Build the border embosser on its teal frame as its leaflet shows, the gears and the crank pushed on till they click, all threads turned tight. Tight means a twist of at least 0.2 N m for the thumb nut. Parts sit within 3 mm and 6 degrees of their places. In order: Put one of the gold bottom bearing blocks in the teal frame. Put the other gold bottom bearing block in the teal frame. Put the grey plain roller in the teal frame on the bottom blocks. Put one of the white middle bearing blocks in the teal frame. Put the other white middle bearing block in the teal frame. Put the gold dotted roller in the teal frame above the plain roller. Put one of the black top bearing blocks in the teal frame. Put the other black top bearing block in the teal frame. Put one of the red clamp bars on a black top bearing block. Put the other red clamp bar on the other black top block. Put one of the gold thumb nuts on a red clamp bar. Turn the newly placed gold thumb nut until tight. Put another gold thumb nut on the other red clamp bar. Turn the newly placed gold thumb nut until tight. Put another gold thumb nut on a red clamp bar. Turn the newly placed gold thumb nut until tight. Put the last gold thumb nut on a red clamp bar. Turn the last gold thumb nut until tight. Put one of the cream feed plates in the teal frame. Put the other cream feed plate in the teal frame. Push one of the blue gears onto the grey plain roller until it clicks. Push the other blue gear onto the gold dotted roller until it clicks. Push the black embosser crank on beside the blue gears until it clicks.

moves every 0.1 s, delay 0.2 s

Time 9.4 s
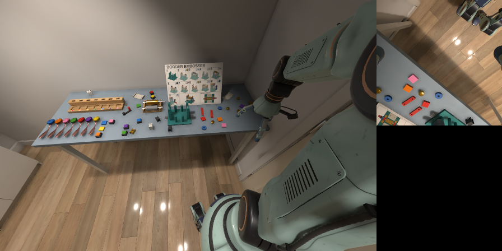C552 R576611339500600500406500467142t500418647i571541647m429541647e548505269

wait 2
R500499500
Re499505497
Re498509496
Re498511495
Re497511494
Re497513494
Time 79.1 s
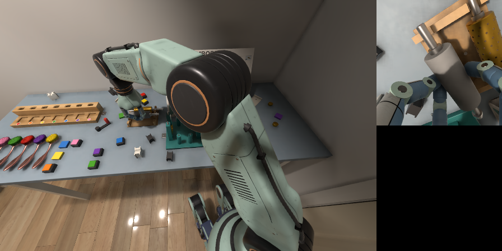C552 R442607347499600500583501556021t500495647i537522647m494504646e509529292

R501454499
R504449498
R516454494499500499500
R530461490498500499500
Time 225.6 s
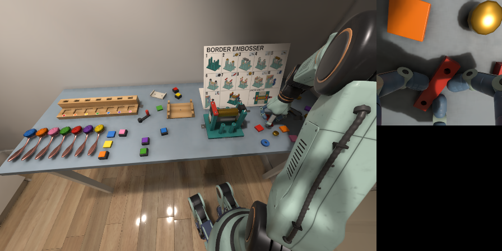C552 R604627355500600500400500505020t500478631i514509631m487509631e563518293

R500497500
R500495500
R500493500
R500490500
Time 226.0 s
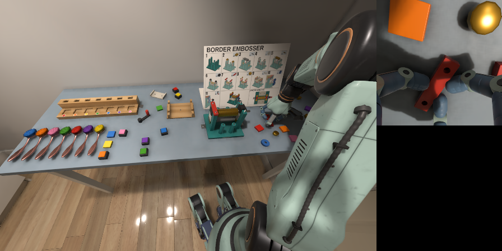C552 R604626355500600500400500505020t500478632i514509632m487509632e563517293

R500490499
R500493500i499497499m501496499
hold
hold
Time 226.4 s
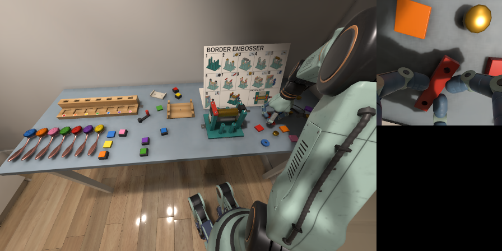C552 R604622355500600500400500505020t500478632i514509632m487509632e562516291

hold
R500490499
R500479499
R500470500
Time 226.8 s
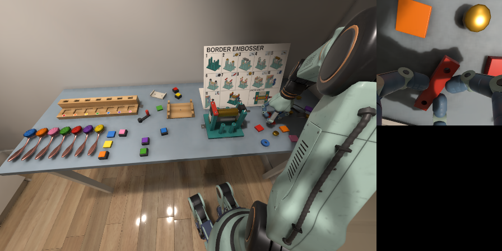C552 R604620355500600500400500505020t500478632i514509632m487508632e562516290

R500463500
R500454500i500497499m500497498
R497449499
R488450498500499500500
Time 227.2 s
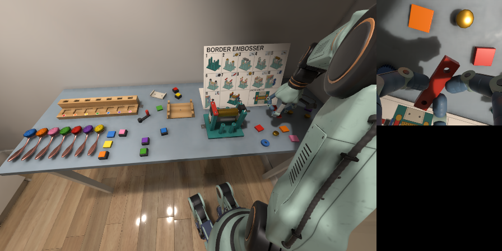C552 R604604355500600500400500505020t500478632i514509632m487508632e559513285

R476457497499498500500
R461473495499496499500
R451488494499495499500
R447497493499496500500
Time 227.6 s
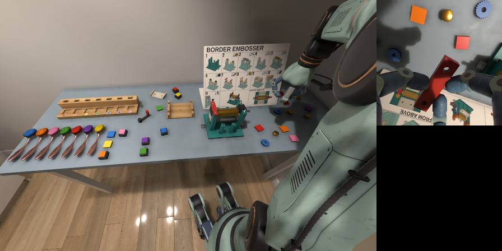C552 R594586354501600500400501502020t500478632i514509632m487509631e553509277

R446500493499496500500
R449501493499495500500
R453502494499496500500
R462504495499497501500
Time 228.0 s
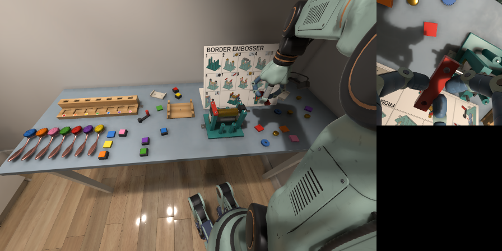C552 R568585350503600499400503494020t500478632i514509632m487509631e547507268

R472507497499497501500
R484511498
R493512499
R498508500
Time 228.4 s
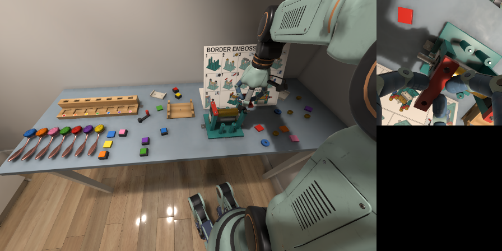C552 R558588349503600498400503491020t500478632i514509632m487509631e546506266

hold
hold
R500500500
hold
R500502501
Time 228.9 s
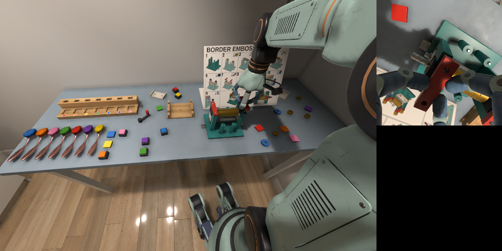C552 R557590349502600498400502491020t500478632i514509632m487509631e546506266

R500504501
R500504501499500500500
R501502501
R501501501
hold
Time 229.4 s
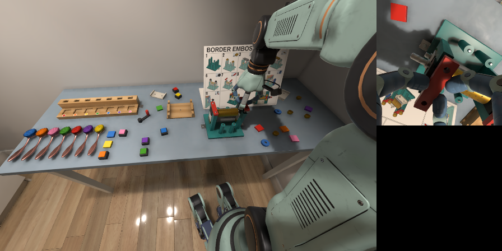C552 R557592349502600497400502491020t500478632i514509632m487509631e546506268

hold
R500501500
R500502500t500504497m500497499
R499502500
R499503500
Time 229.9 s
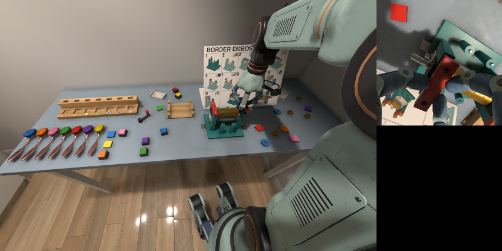C552 R557592350502600497400502491020t500478632i514509632m487509631e546506268

R500503500
R500503500
R500502500
hold
